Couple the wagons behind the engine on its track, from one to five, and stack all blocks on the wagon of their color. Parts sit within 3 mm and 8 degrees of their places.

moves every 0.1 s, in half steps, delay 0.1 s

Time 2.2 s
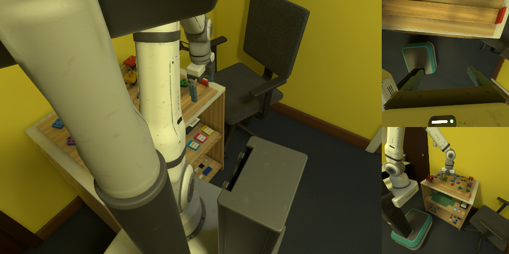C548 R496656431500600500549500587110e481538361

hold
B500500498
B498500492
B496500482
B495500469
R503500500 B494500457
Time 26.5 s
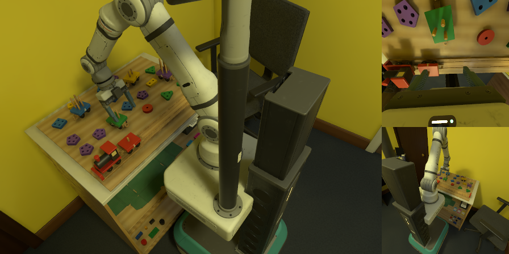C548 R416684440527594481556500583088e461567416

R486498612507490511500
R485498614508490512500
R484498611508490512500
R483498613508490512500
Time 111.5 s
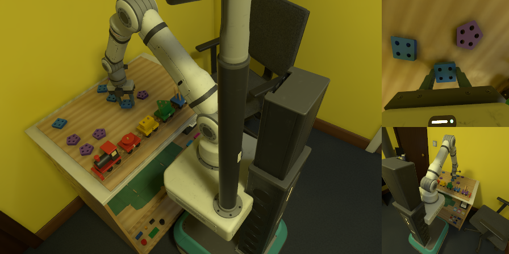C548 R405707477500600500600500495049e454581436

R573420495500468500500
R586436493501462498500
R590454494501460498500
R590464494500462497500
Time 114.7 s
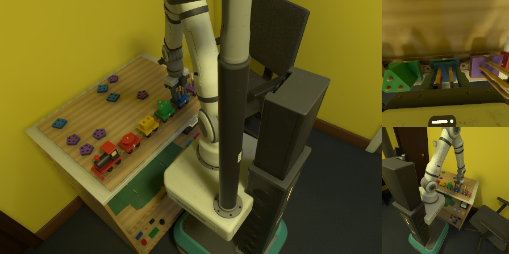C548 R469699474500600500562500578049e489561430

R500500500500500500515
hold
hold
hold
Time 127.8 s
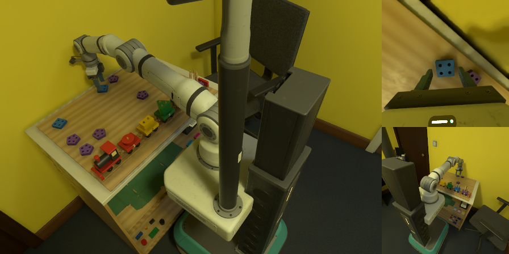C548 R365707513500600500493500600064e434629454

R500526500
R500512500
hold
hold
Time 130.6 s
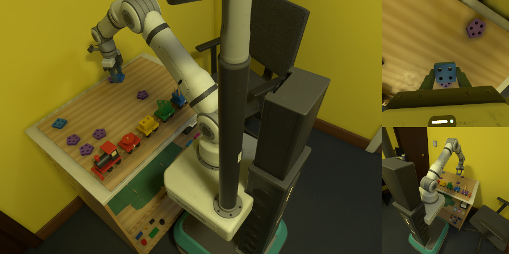C548 R398688501500600500517500599049e456585443

R604484458500522500500
R604484458500522500500
R605484459498522499500
R605484459498520499500
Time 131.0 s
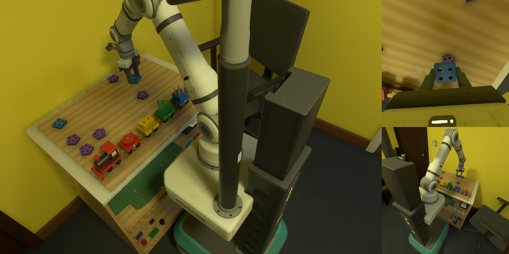C548 R420685492499600500532500595049e469571436

R604484458498520499500
R604482458498522499500
R605484459500522497500
R605486459501522498500
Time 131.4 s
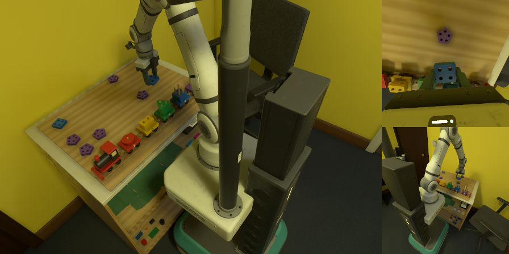C548 R442682484499600500546501589049e482562427

R598488462500520500500
R590492465498518499500
R571500473498514499500
R548506482500510497500
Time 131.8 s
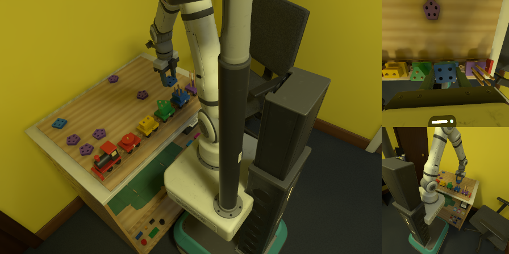C548 R462679476499600500559500581049e494556417

R526508490
R508504496500502500500
hold
R499498502500500500500
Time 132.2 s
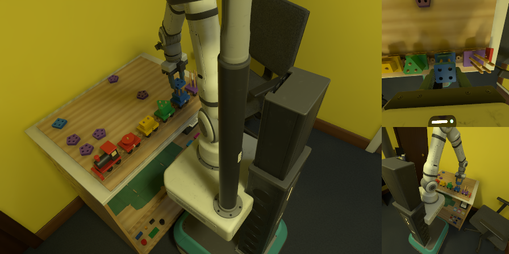C548 R469681474500600500562500578049e496555415

hold
hold
R500508500
R500514500
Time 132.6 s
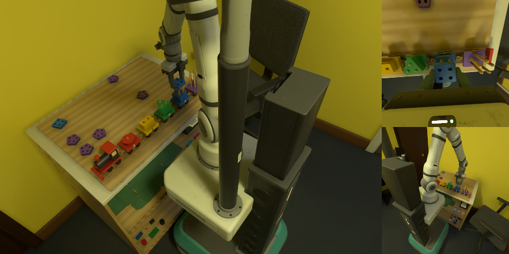C548 R469681474500600500562500578049e496555415

R499518502
R500520500
R500530500
R500538500
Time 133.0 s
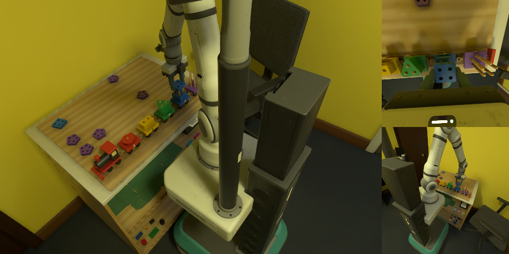C548 R469684474500600500562500578049e495556418

R500538500
R500530500
R500516500
hold
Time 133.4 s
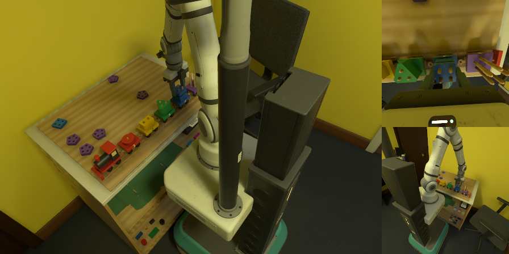C548 R469691474500600500562500578049e492558424

hold
hold
R500500500500500500515
hold
hold
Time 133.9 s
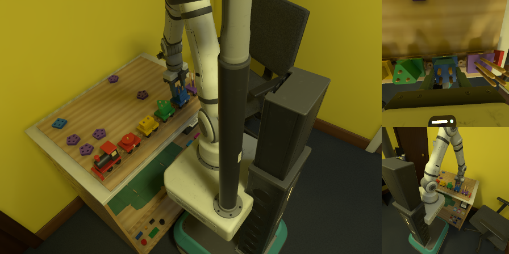C548 R469692474500600500562500578049e492559424

hold
hold
hold
R500496500
R498472499
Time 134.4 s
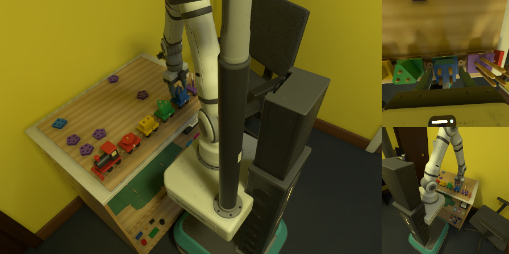C548 R469692474500600500562500578064e492559424

R488444498
R461428494500496500500
R428432490500494500500
R401456489502492501500
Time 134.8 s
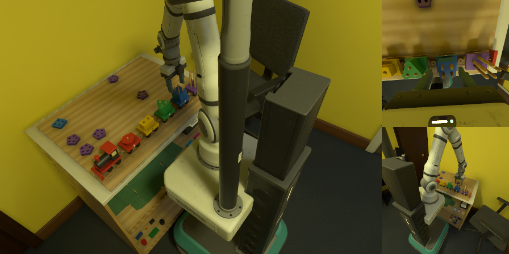C548 R466683473500600500562500579064e494556417

R388484486500492503500
R382506484500492503500
R381516485500492503500
R381520485500492503500
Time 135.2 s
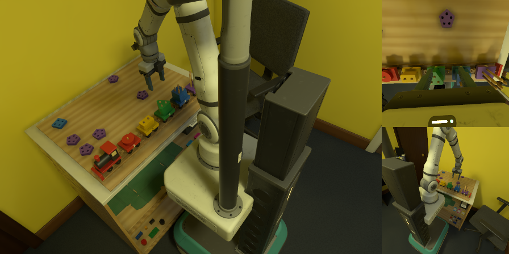C548 R444677470499600501557500582064e487557416

R381522485500492503500
R381522485502492504500
R382522484502492504500
R383522485500492503500
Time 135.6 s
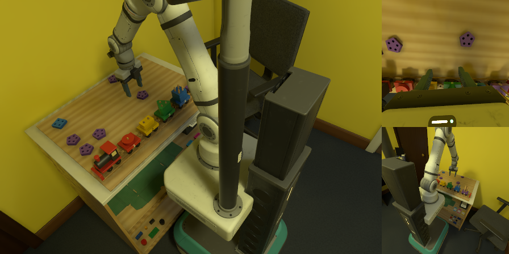C548 R419681467498600501552500585064e474562420

R381522485500492503500
R381522485500492503500
R382522484502492504500
R383522485502490504500
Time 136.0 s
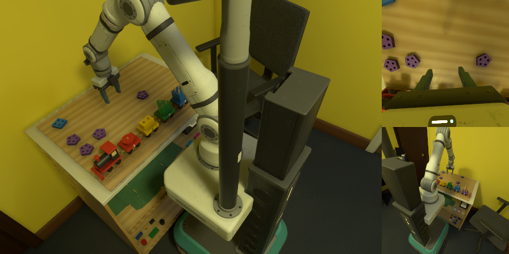C548 R395685464497600502547500588064e459571422

R382522486502490504500
R382520486500492503500
R382520486500492503500
R383522485500492503500
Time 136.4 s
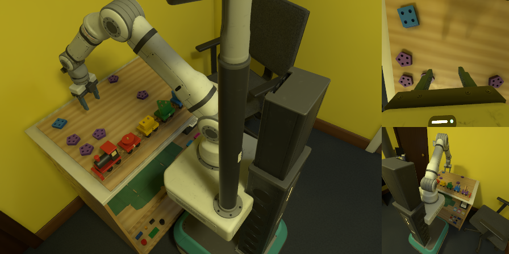C548 R371690460495600502542500591064e444582423

R383522485502492504500
R383526485502492504500
R388530486502492504500
R398540486500492503500
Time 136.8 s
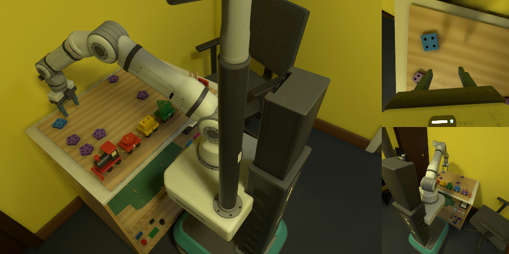C548 R346694457494600503536500593064e429599423

R415544490500494503500
R445542494500496503500
R473534498
R490518500
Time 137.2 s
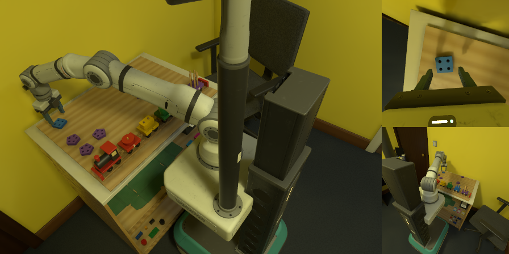C548 R329703454493600503532500595064e418621422

hold
hold
hold
hold
